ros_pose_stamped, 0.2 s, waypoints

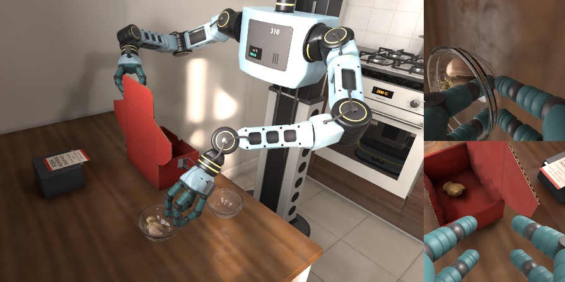R 512 -250 213, 32 63 -71, 89 -46 0, 31, tips 19 -23 132, 19 24 131, -19 24 131, -19 -24 131. L 643 243 67, 64 0 -77, -77 0 -64, 0, tips 19 7 129, 19 -8 130, -19 -6 131, -19 8 130. Base. Camera 949 720 588, -57 -67 -48, -78 62 6
right_pose: {position: {x: 0.5116, y: -0.2503, z: 0.2134}, orientation: {x: -0.790, y: -0.479, z: -0.326, w: 0.199}}
right_gripper: {position: 0.0309}
right_thumb: {thumb_x: 0.0186, thumb_y: -0.0235, thumb_z: 0.1315}
right_index: {index_x: 0.0186, index_y: 0.0236, index_z: 0.1315}
right_middle: {middle_x: -0.0186, middle_y: 0.0236, middle_z: 0.1315}
right_ring: {ring_x: -0.0186, ring_y: -0.0236, ring_z: 0.1315}
left_pose: {position: {x: 0.6434, y: 0.2428, z: 0.0668}, orientation: {x: -0.664, y: 0.665, z: -0.241, w: 0.243}}
left_gripper: {position: 0.0000}
left_thumb: {thumb_x: 0.0188, thumb_y: 0.0069, thumb_z: 0.1292}
left_index: {index_x: 0.0186, index_y: -0.0076, index_z: 0.1297}
left_middle: {middle_x: -0.0186, middle_y: -0.0061, middle_z: 0.1305}
left_ring: {ring_x: -0.0186, ring_y: 0.0081, ring_z: 0.1303}
base: {forward: 0.0000, left: 0.0000, turn_left: 0.000}

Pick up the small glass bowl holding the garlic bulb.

right_pose: {position: {x: 0.5114, y: -0.2503, z: 0.2134}, orientation: {x: -0.790, y: -0.479, z: -0.326, w: 0.199}}
right_gripper: {position: 0.0312}
right_thumb: {thumb_x: 0.0186, thumb_y: -0.0236, thumb_z: 0.1307}
right_index: {index_x: 0.0186, index_y: 0.0235, index_z: 0.1315}
right_middle: {middle_x: -0.0186, middle_y: 0.0235, middle_z: 0.1315}
right_ring: {ring_x: -0.0186, ring_y: -0.0235, ring_z: 0.1315}
left_pose: {position: {x: 0.6117, y: 0.2298, z: 0.0828}, orientation: {x: -0.688, y: 0.651, z: -0.227, w: 0.228}}
left_gripper: {position: 0.0005}
left_thumb: {thumb_x: 0.0181, thumb_y: -0.0118, thumb_z: 0.1184}
left_index: {index_x: 0.0186, index_y: 0.0221, index_z: 0.1088}
left_middle: {middle_x: -0.0186, middle_y: 0.0258, middle_z: 0.1076}
left_ring: {ring_x: -0.0186, ring_y: -0.0236, ring_z: 0.1084}
base: {forward: -0.0001, left: 0.0001, turn_left: 0.000}
